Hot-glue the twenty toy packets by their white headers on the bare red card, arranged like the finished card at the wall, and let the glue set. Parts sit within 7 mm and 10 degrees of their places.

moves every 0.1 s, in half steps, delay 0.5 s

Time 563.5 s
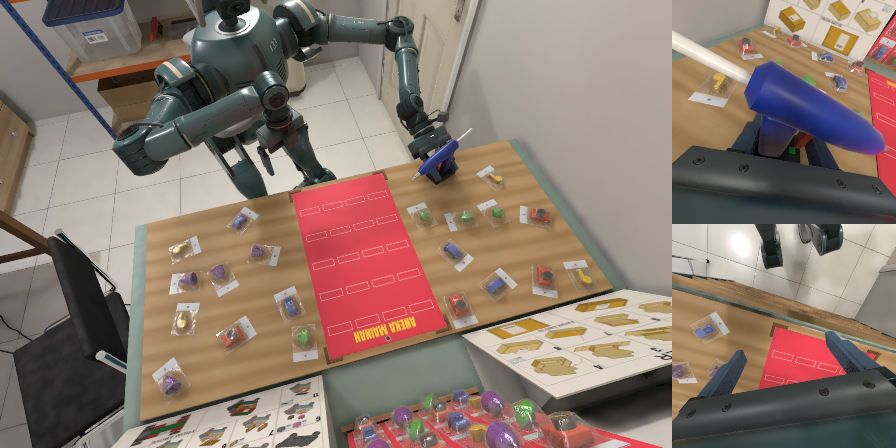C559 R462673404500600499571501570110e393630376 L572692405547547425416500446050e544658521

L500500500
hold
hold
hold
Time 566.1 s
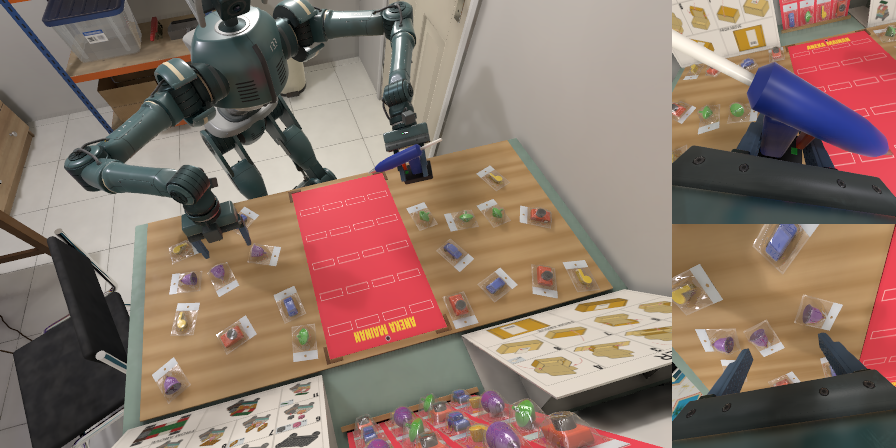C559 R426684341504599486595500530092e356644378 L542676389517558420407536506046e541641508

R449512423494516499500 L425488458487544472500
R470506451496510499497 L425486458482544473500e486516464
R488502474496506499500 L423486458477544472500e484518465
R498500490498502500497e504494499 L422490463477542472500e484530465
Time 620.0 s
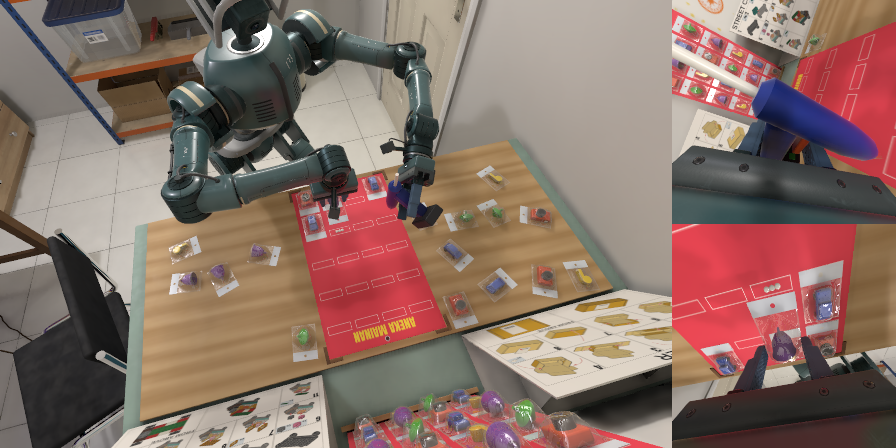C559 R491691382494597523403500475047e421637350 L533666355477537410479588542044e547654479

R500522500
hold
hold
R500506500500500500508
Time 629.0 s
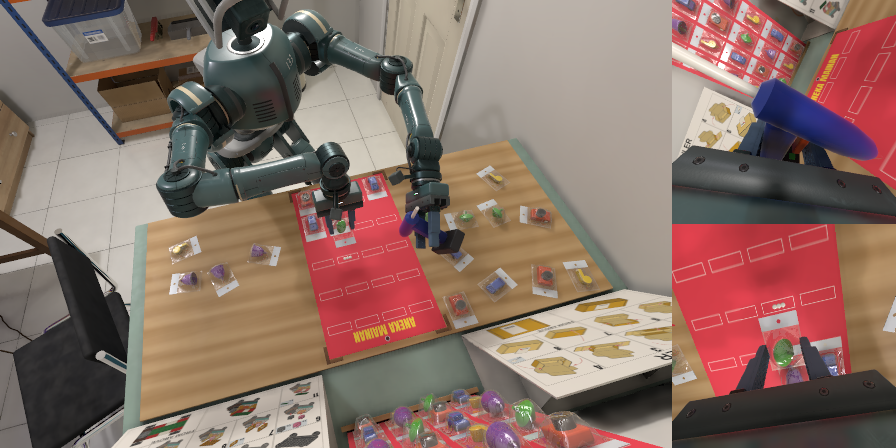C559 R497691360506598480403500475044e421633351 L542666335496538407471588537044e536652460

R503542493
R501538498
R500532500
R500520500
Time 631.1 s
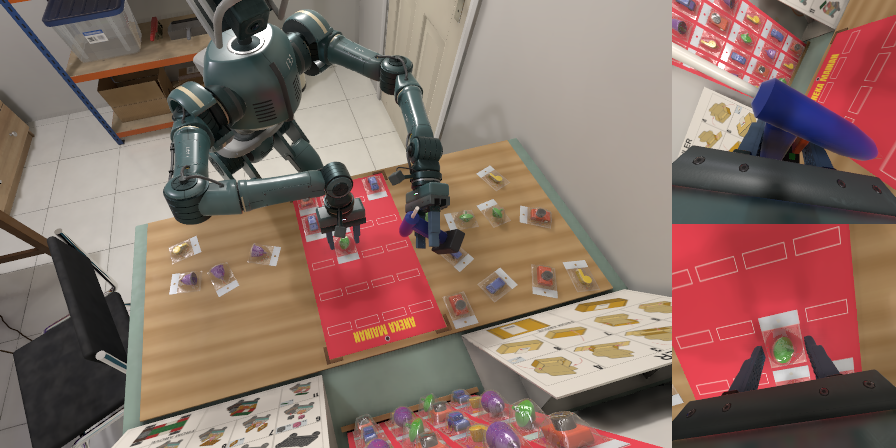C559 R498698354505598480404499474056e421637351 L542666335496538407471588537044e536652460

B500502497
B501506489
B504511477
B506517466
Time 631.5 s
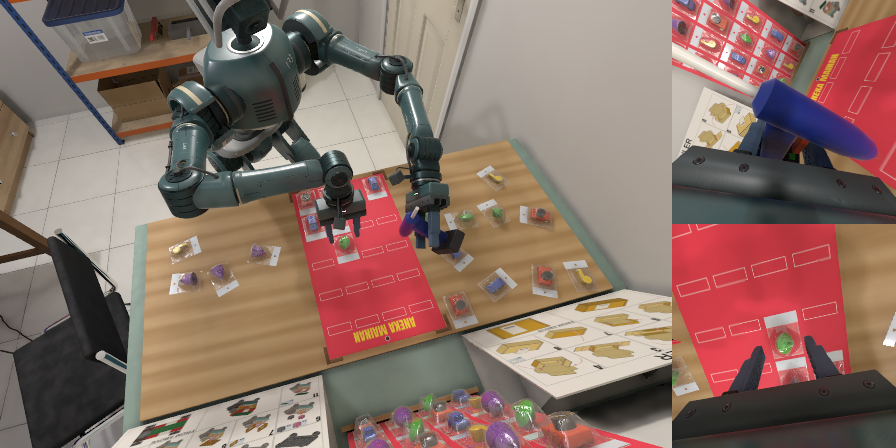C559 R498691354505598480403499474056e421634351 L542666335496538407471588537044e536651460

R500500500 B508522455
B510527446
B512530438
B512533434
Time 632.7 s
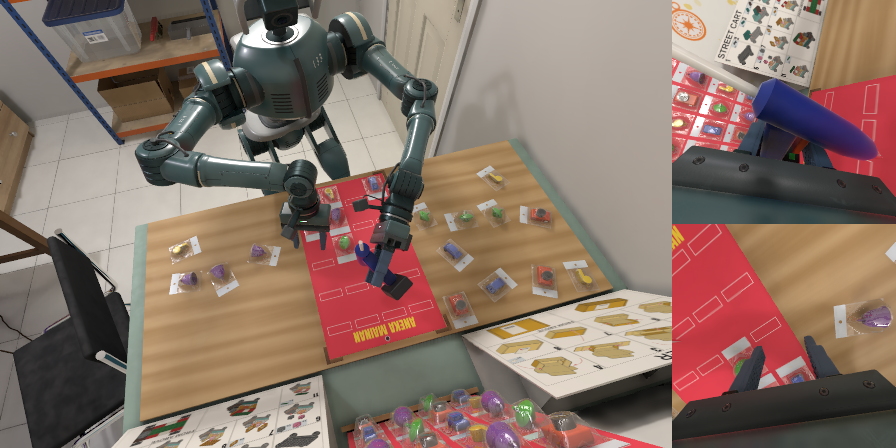C559 R475691348497598479401499511056e403634372 L509666314462538416487588545044e549651435

B504511477
B502505489
hold
hold
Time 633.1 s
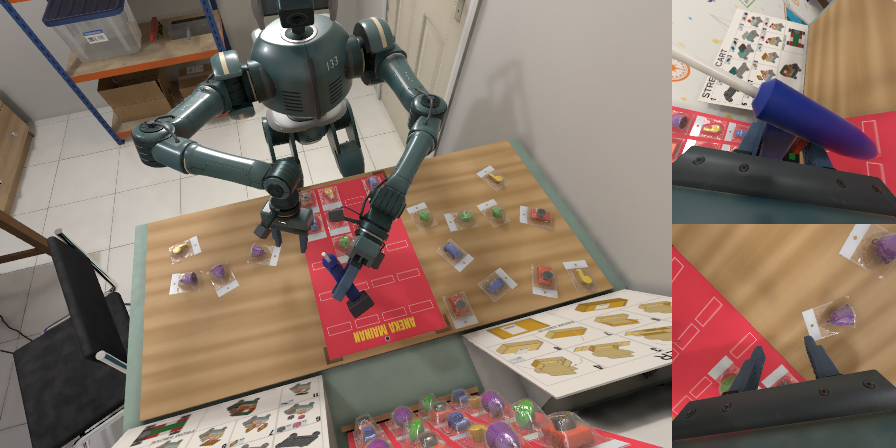C559 R464691348493598480404499529056e397634385 L491666308448538424495588547044e551651419

hold
hold
R496500501500496500500 L497498505500502500500
R490500500500486500497 L490498511500504500500
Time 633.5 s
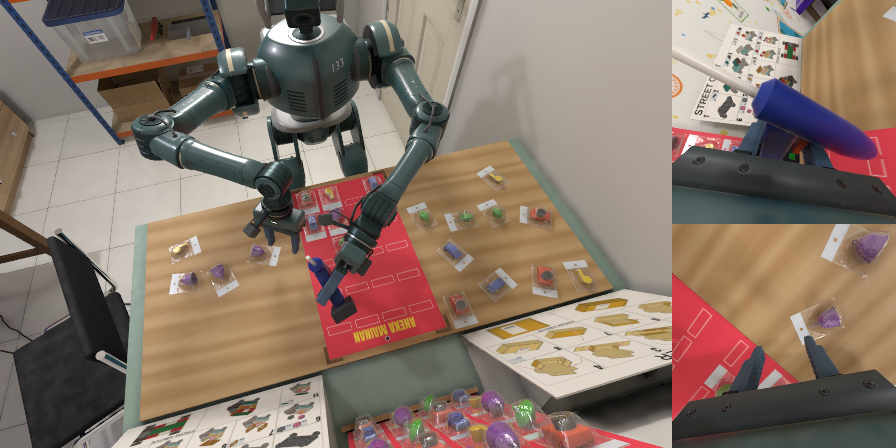C559 R460691348492598481406499535056e395634390 L485666307443538427498588547044e552651413

R475500500502468500500 L475500526500508500500
R457500500506446499500 L462502542500514500500
R437500504506426499497 L455512552500516500500
R425500511506412499500 L453526556500518500500
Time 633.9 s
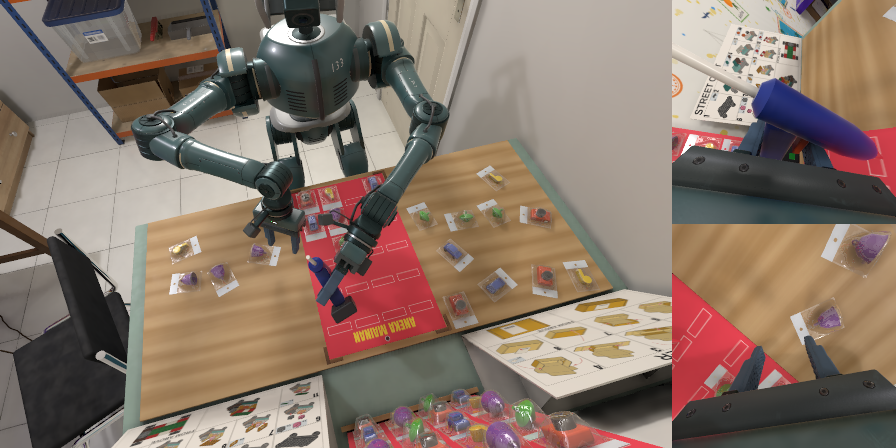C559 R460691348492598481406499534056e395634390 L485666307443538427498588547044e552651413

R413500516506406501497 L465538545500514500500
R406500518507404504500 L478544528500510502500
R399500517507404504500e434518552 L489538513
R391502519506402507500e442514552 L497524505
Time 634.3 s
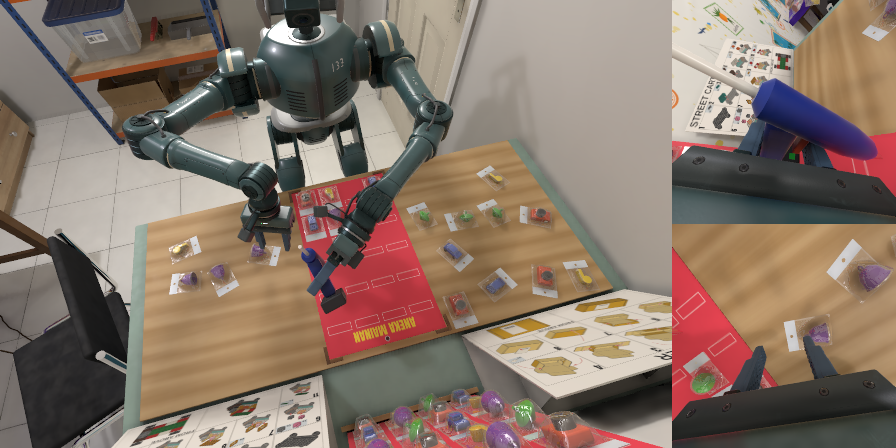C559 R453691348498598482400499504050e389635392 L479666314438537431501588547044e554651414

R385500517504402507500e447516553 L500510502
R382500513502404508500e456514549
R377500508502404508500
R378500506500404510500
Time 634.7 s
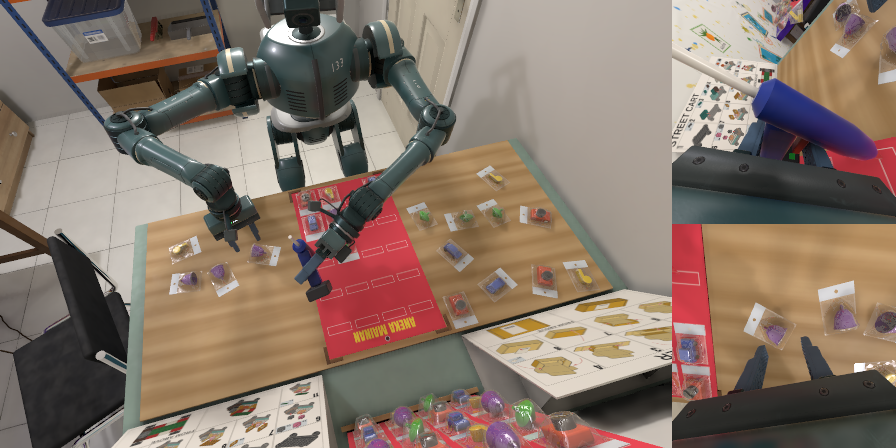C559 R434691352507599490421500439047e372641402 L473675322432537437505588547044e557656415

R391502501498416509500
R409502497497430507500
R439500496499454504500
R469500497499476504500
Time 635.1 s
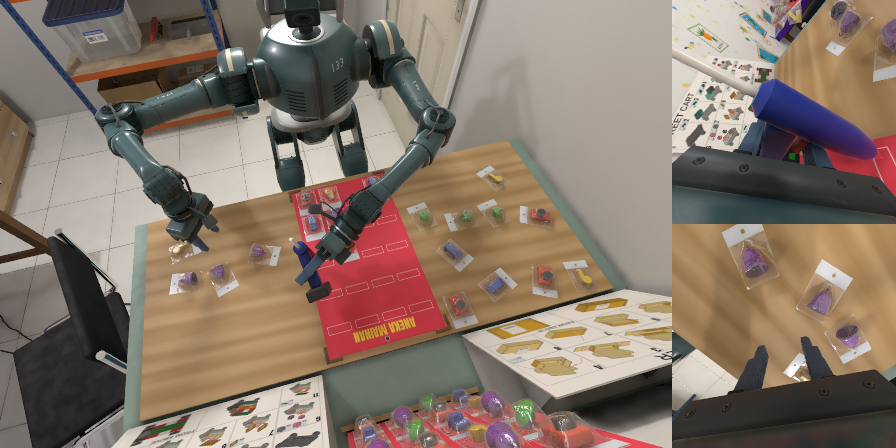C559 R408691355506600499480500402047e360644414 L472677322431537437505588547044e557658415

R489500498499490502500
hold
hold
hold
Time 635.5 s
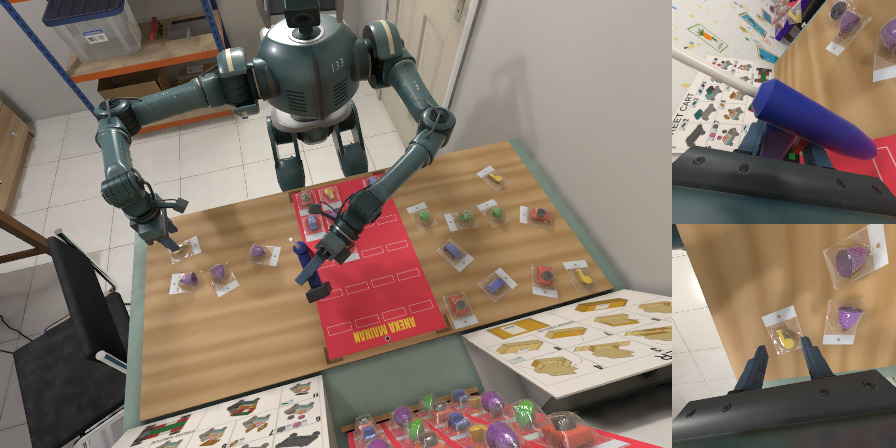C559 R386691355501600501537500407047e354647422 L472677322432537437505588547044e557658415

hold
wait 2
L500498500
hold
hold
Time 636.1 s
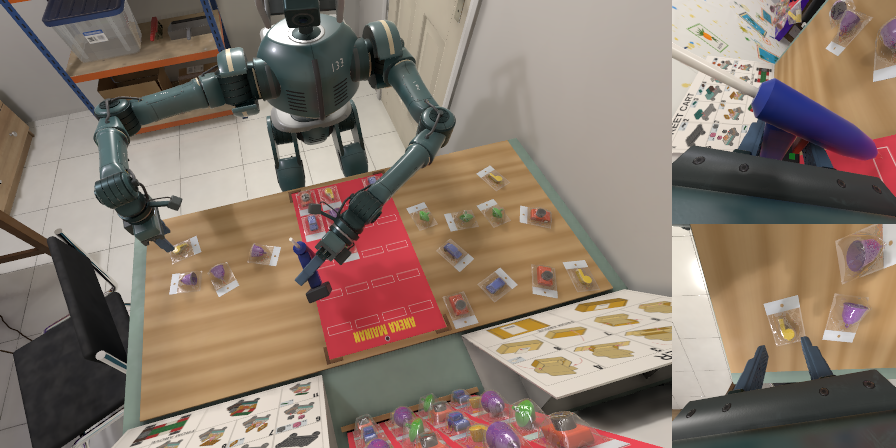C559 R384691355500600500543500410047e353648423 L472677322432537437505588547044e557658415

R504504493500498500500 L506498499500500498490
R507510488500496502500 L512498497
R506524490 L510498498500500500490
R503538495 L506498501500500500490
R500546498 L511498504500500500490
R500542500500500498490 L520498506500500500490
R500528500 L522500505500500500490
R500516500 L519500504
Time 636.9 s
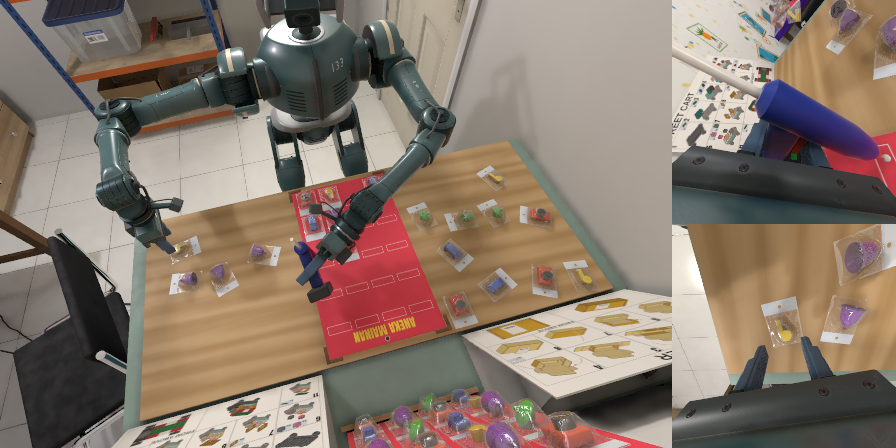C559 R385692353500600500544500410047e354648421 L474677322432538437506588547039e558658415

R500506500 L509500504
hold
L500498500
hold
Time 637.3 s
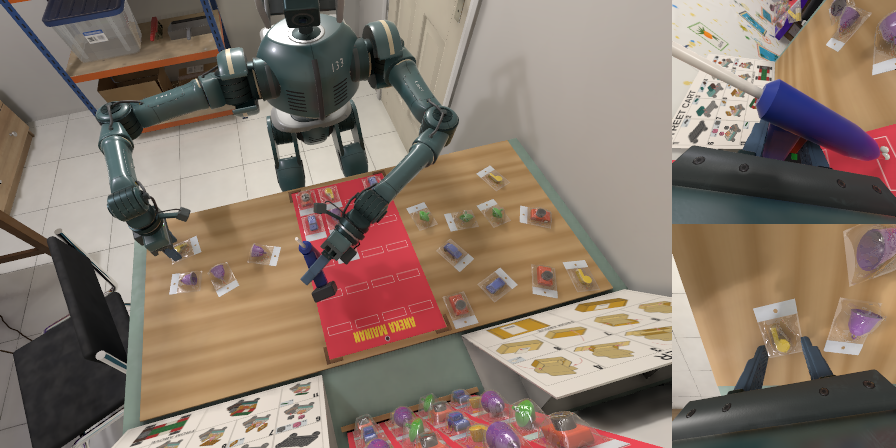C559 R385701353500600500545501411043e354649421 L476677322432537437505588547038e560658416

hold
hold
R500500500500500500497 L500488500500500500508
L500476500
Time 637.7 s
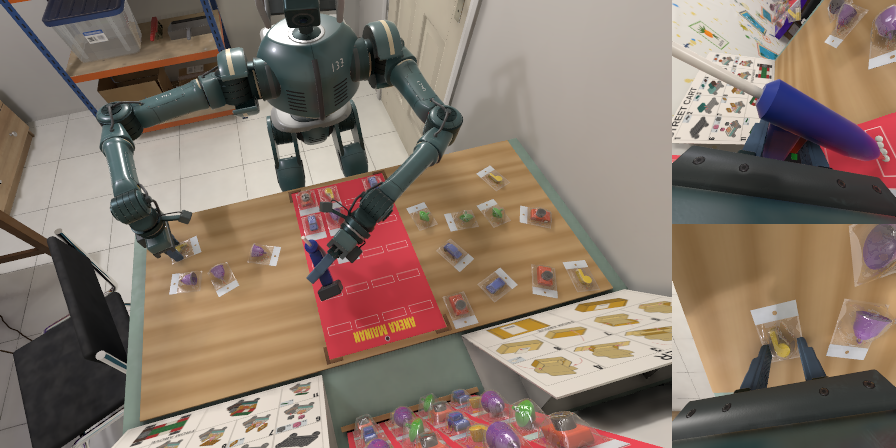C559 R385703353500600500545500411037e354650421 L479677323432537437505588547038e562658417

R500500500500500500497 L500458500500500500508
L500448500
R500500502500500500497 L500454500500500500508
L500474500
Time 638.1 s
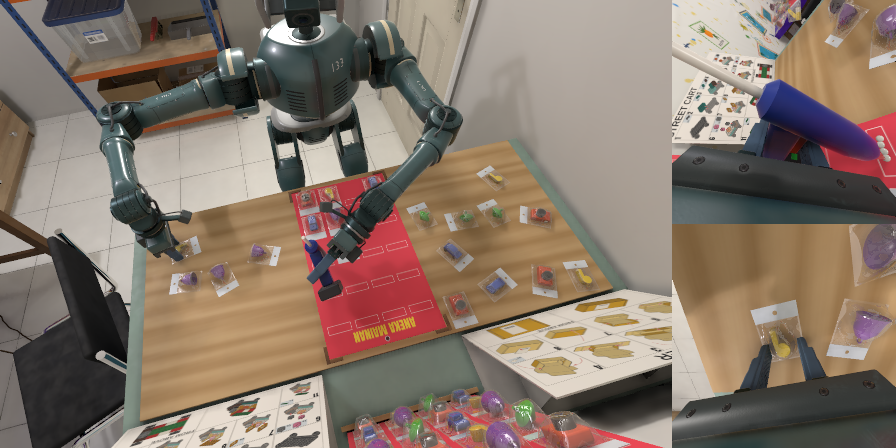C559 R385703353500600500545500411035e354650421 L479677323432537437506588547038e562658417

L500488500
hold
R500500500500500500497
R500498500
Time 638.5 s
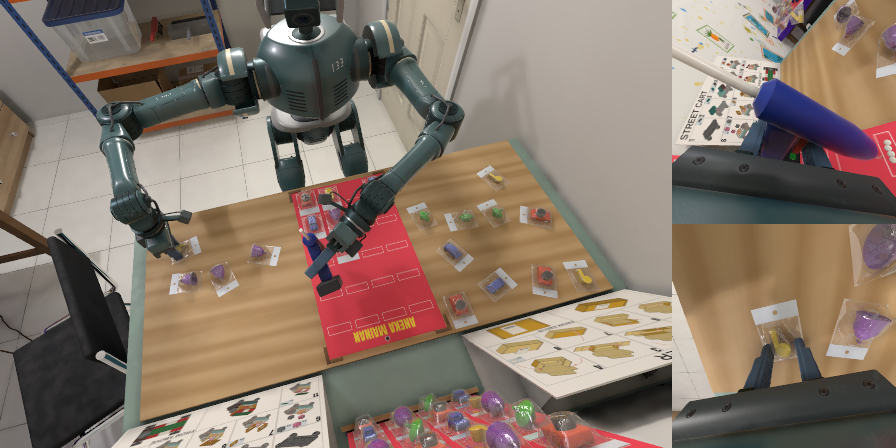C559 R385703353500600500545500411030e354650421 L479668323432537437506588547043e562654416

R500490500 L504500501
R500478500 L513500503
R500458500 L531500509
R504442499500502500500 L548498513
R515452501500508500500 L568498517
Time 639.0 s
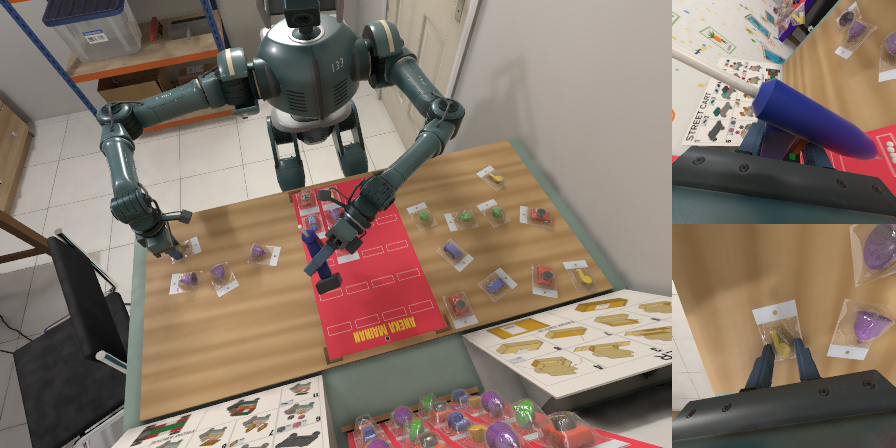C559 R385703353500600500545500411028e354650422 L479665323432537437505588547043e562652416

R531472503500516502500 L579500521
R561488504500532502500e515486478 L577500521
R587496504500546500500e523480468 L568500517
R606500504500556500500 L548500511
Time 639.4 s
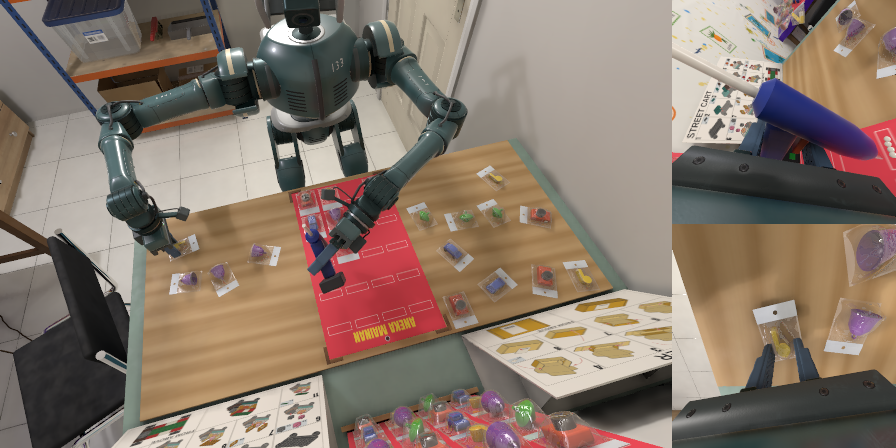C559 R385698353500600500545500411028e354649421 L482666324432538437506588547043e565653417

R614500504502562500500 L528498508500500500508
R616500506502564500500 L511498504
R616500504500564500500
R618500505500566500500e562480447 L500500500
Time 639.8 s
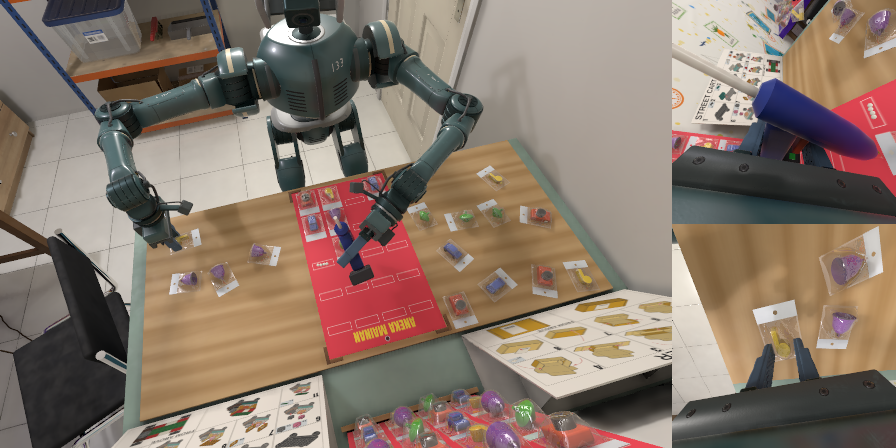C559 R392691353499600500532500405028e356647418 L498665328432537437506588546043e576656424

R618500505502566500500e568476449
R616500504500564500500
R616498504500564500500
R618500505500566498500
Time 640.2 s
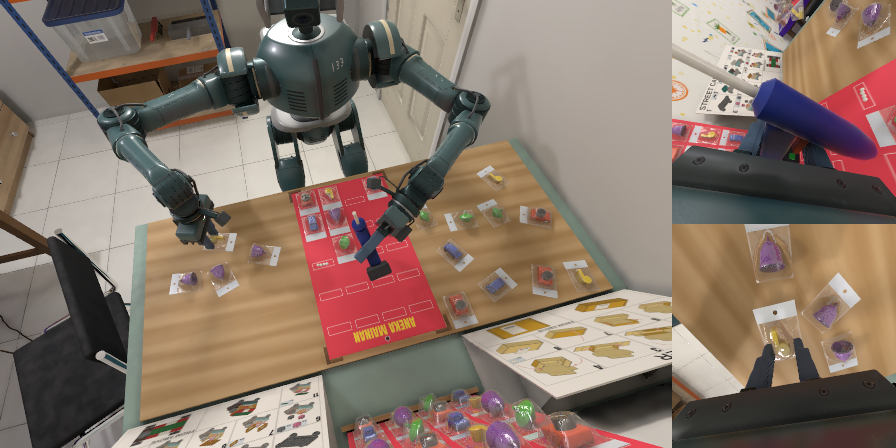C559 R416691354499600501489500401028e365643408 L505665329432537437505588546044e581657427

R616500506500564498500
R612498505500562500500
R604498505500558500500
R579500504500544500500
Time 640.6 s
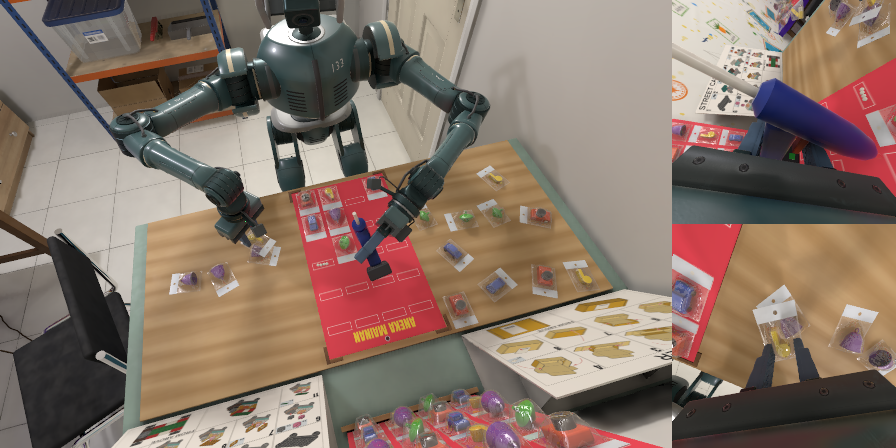C559 R442691355499600501444500417028e380638397 L505666329432537437505588547044e581657427

R552500502500530500500e548490493
R527500502500516500500
R510500500500506498500
hold
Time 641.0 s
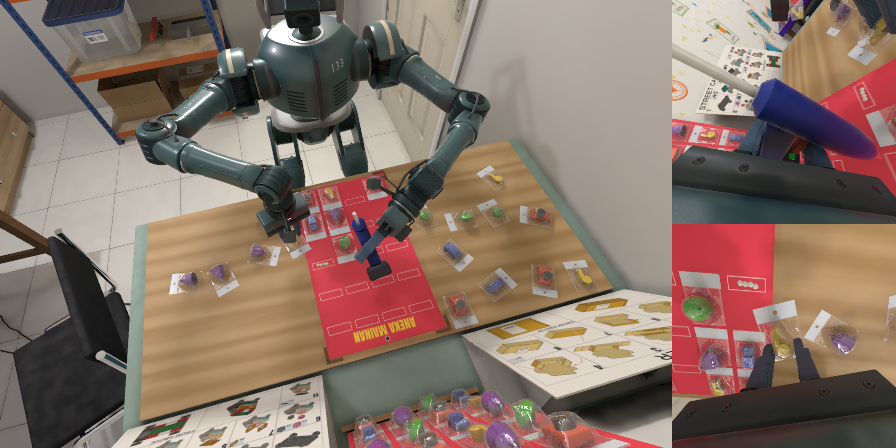C559 R467691356499600500412500452028e399636388 L505666329432537437506588547044e581657427

hold
hold
hold
hold
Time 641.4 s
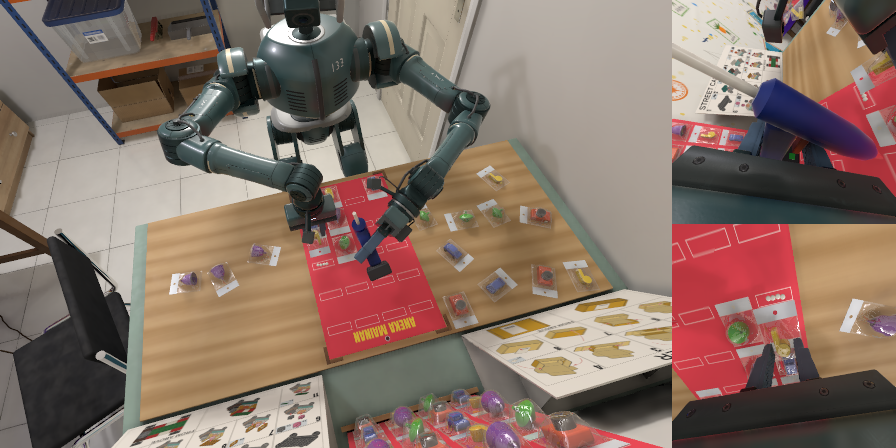C559 R480691356499600500403499475028e411634386 L505665329432537437505588546044e581657427

R503500493
R503502487
R503514485
R503526487500498500500
R502538491
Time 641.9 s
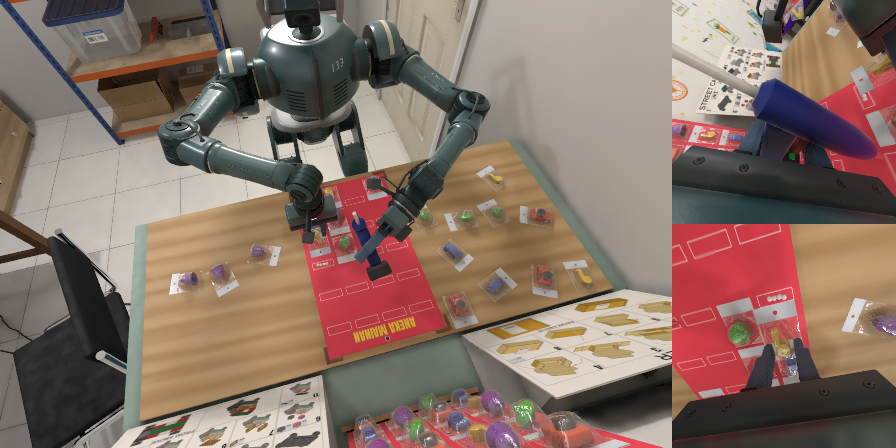C559 R480691356500600500403500475028e411634386 L505666329432537437505588547044e581657427

R501542496
R500540500
R500532500
R500520500
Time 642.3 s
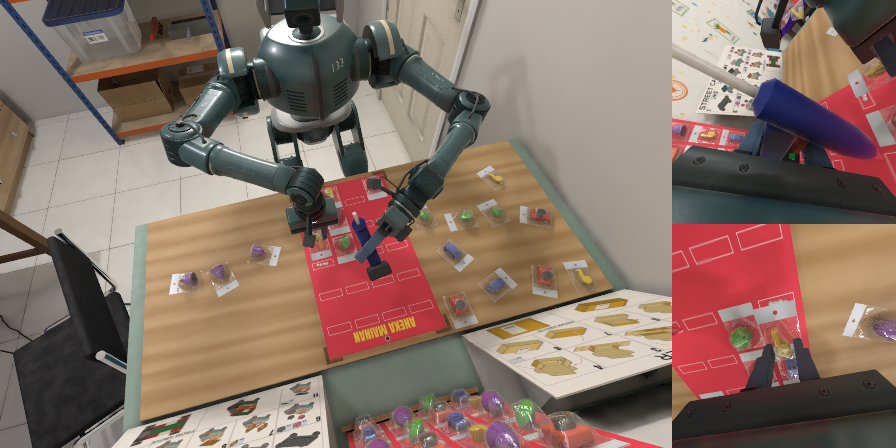C559 R480692354500600501403500475028e412635386 L505666329432537437505588547044e581657427

hold
hold
R500504500500502500515
hold
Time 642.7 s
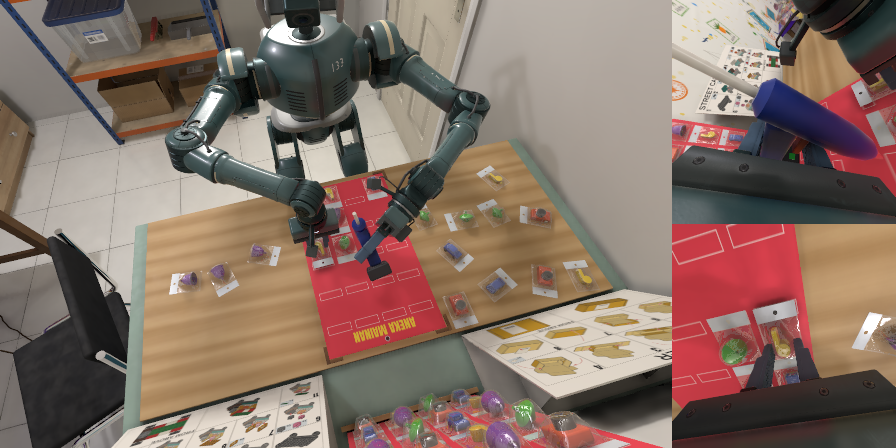C559 R481701353500600501403500474028e413639385 L505666329432537437505588547044e581657427

hold
hold
R498500500
hold
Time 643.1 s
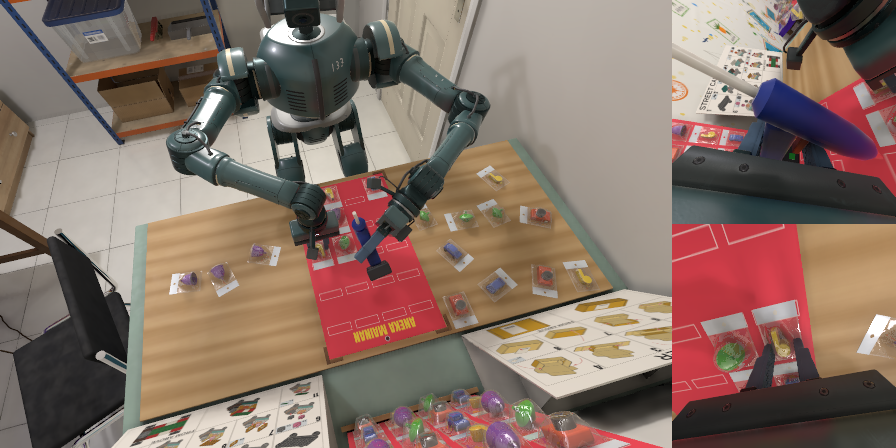C559 R481703353500600500403500474028e413640384 L505665329432537437505588546044e581657427

hold
R500490500 L506498501
R500478500 L515498503500498500500
R500456502 L534500506500492502500
R496444501 L551502509500488500500e531490526
R485452497500508500500 L568508511502486500500e536488533
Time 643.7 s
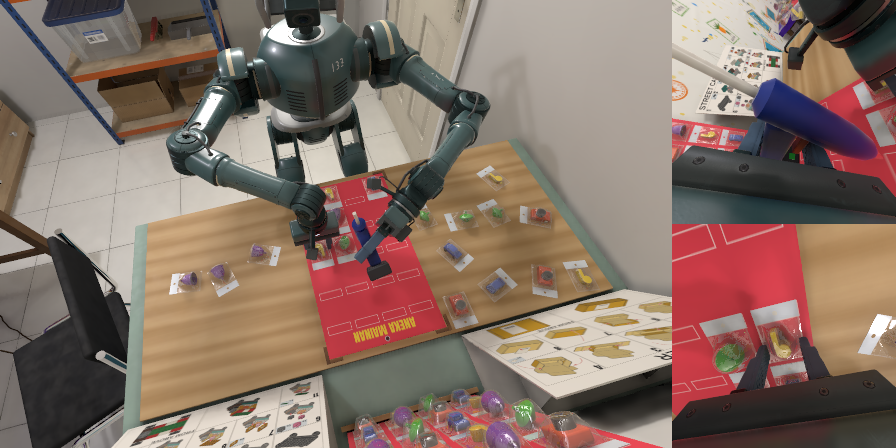C559 R481703353500600500403500475043e412640384 L505666329432537437505588547044e581657427

R467470491500520500518 L573518514502486500500
R436488482500540500500 L562532512500488500500
R408496476502558501500 L543544508500492500500
R388500470502568500500 L521540503500496500500
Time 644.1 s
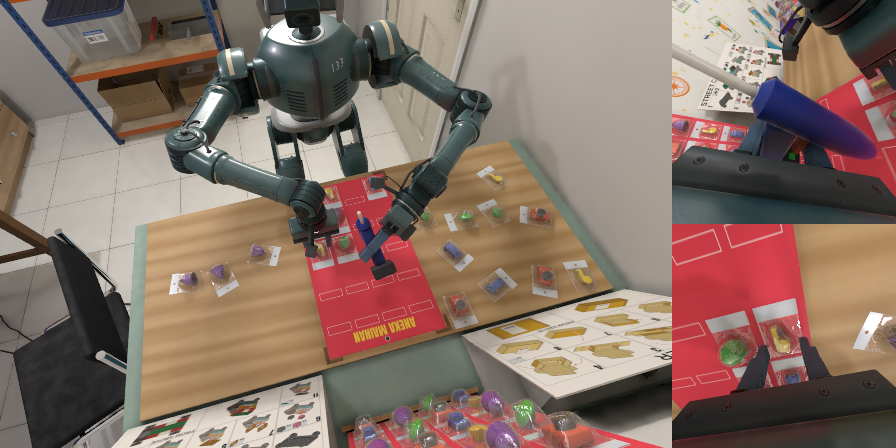C559 R481699353500600500403500475043e412638385 L508666330433537435504588547044e583657429

R379500466500574500500e420498527 L509532502
R375500465500578502500e425496532 L500516502
R375500467500578502500
R375500467500578500500 L500500500
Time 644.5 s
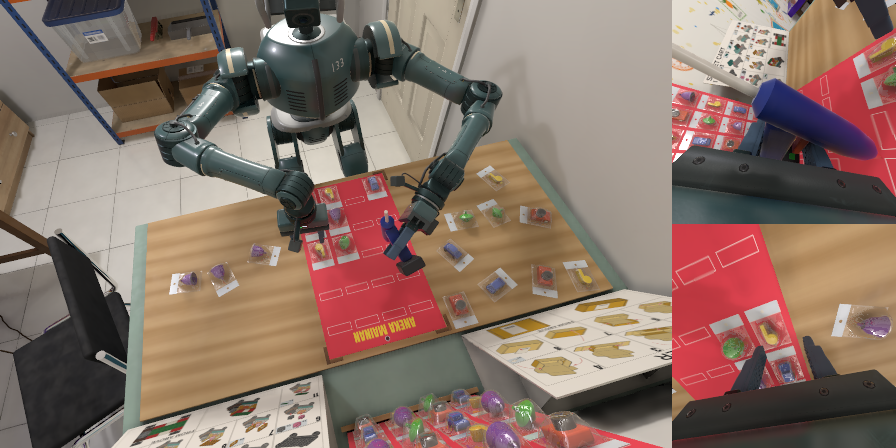C559 R473691351500600500400500491057e406635386 L523670332440537429499588547044e591657437

R375500467500576500500
R377500467502576500500 L500498500500498500500
R382500468502574501500 L500498500
R395500471500564502500
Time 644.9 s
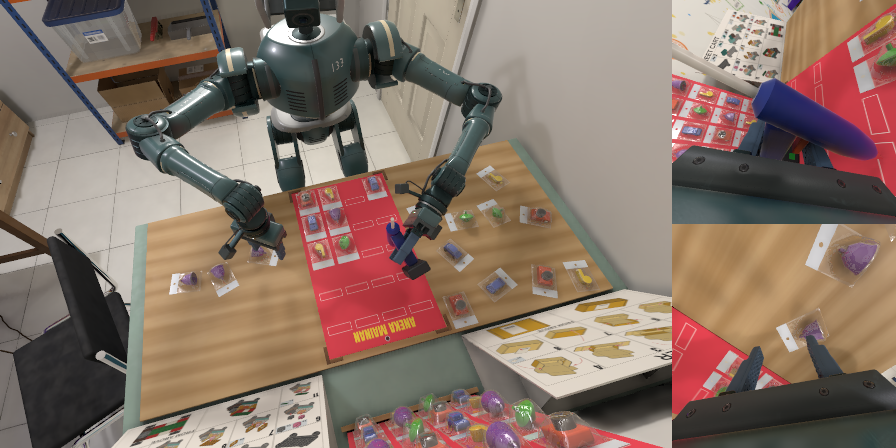C559 R448691344500600500410500544061e389635392 L526677333441537428498588547044e592660439

R416500476500552500500
R447500486500534500500
R474500494500516502500
hold
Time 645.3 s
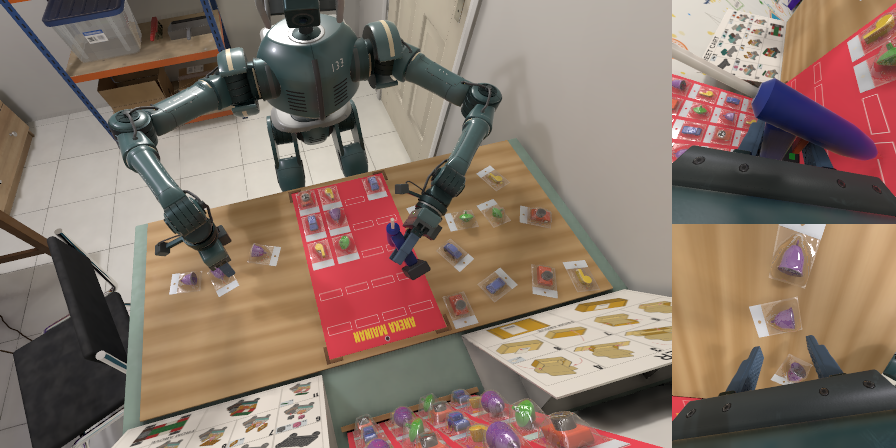C559 R420691337501600500450500586061e377637399 L526677333442537428498588547044e592660439

hold
R502500500500500500500
hold
hold
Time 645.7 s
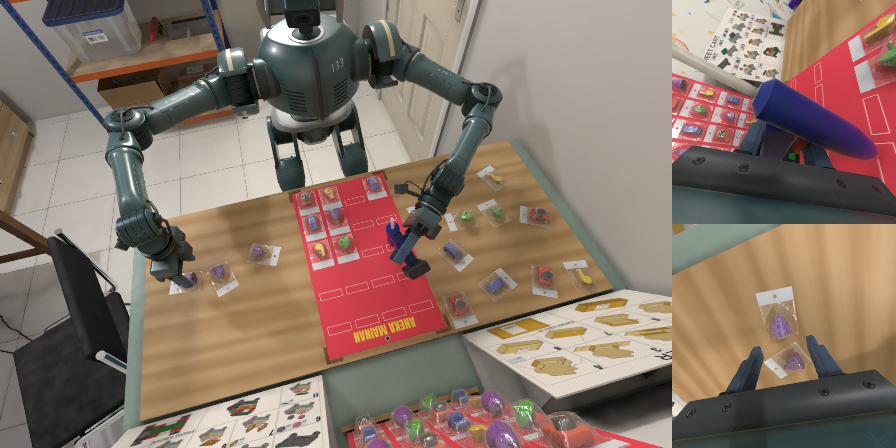C559 R402691332501600500487500599061e373639402 L526677333442537428498588547044e592660439

hold
R500504500498500500500 L499498502500500500490
R500510498 L499498504
R500524498e500500500 L500498502500500500490
R500538498 L504498501500500500490
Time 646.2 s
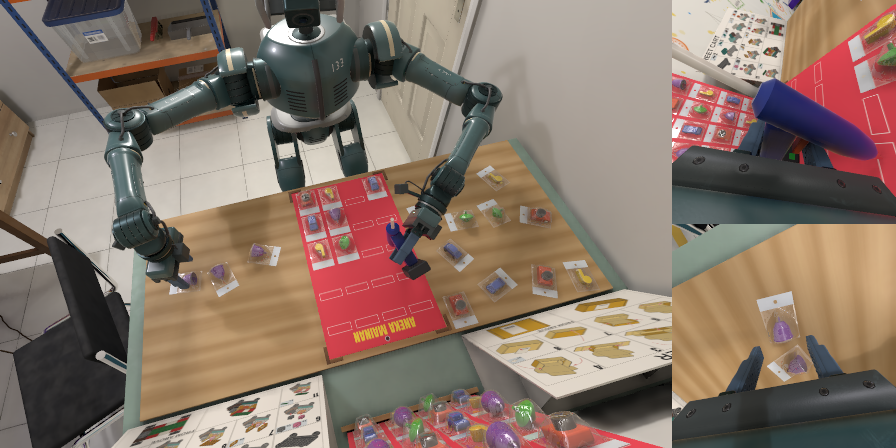C559 R401691332500600501489499599061e373639402 L526677333442537428498588547044e592660439

R500544500 L513500503500500500490
R498542500500500500496 L520500506500500500490
R500528500 L522498507500500500490
R500514500 L518498506
R500504500 L511500502
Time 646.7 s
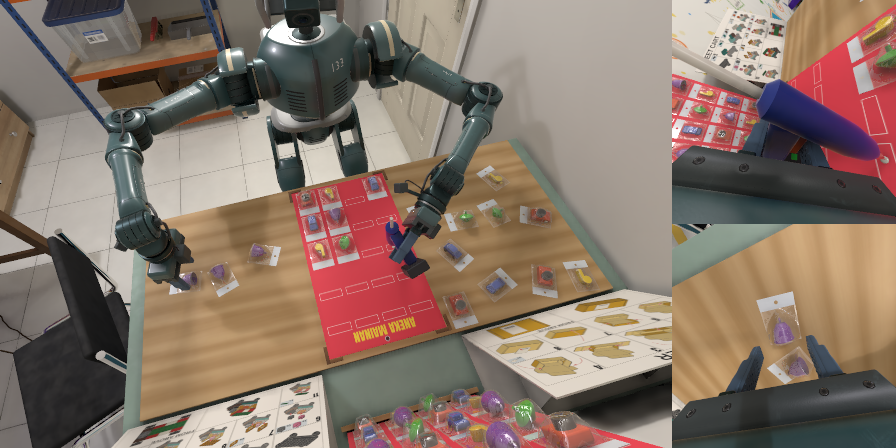C559 R401694332500600500490500599061e373639402 L526677333442537428498588547038e592660439

hold
L500498500
hold
R500500500500500500497 L500496500500500500508
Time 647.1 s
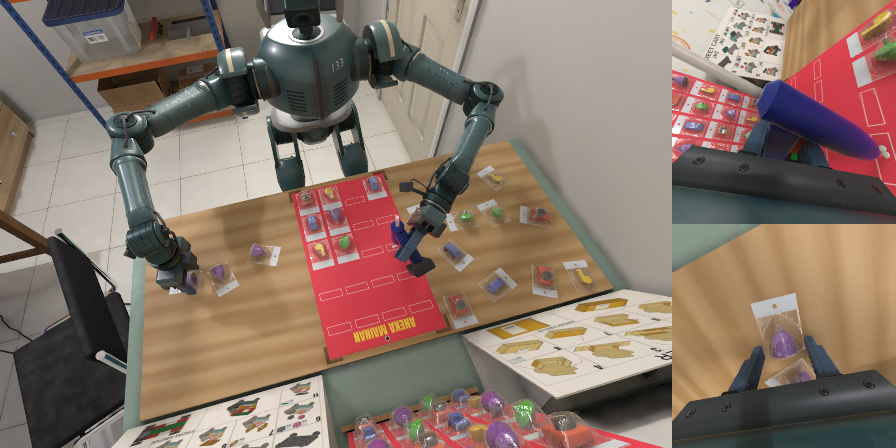C559 R401702332500600500489500599057e372642401 L529677334442537428498588547038e594660441

L500488500
L500476500500500500508
L500458500
L500448500500500500508
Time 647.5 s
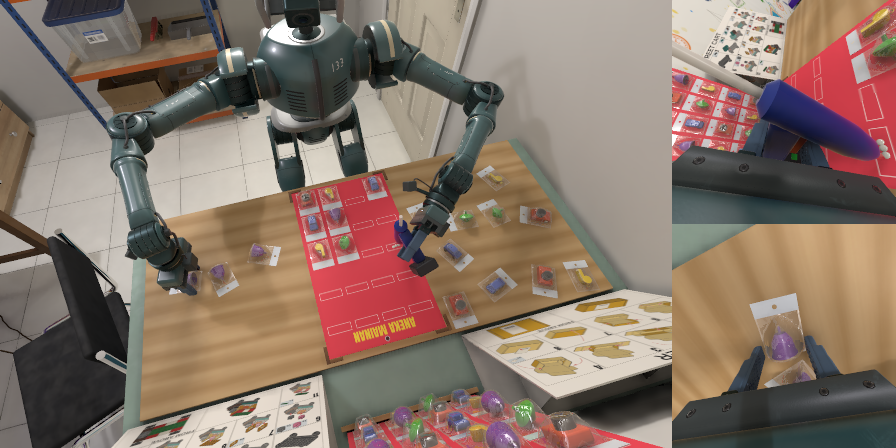C559 R401703331500600500489500599057e372642401 L530677334442537428498588547038e594661442

L500456500
R500500502500500500497 L500474500500500500508
L500488500
R500500500500500500497
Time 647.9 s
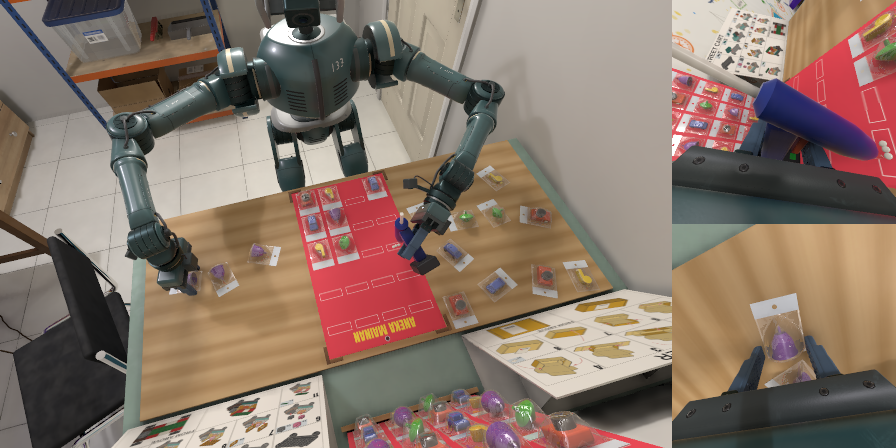C559 R401703331500600500489500599057e372642401 L530673334442537428498588548042e594660442

hold
hold
R500500500500500500497
R500498500
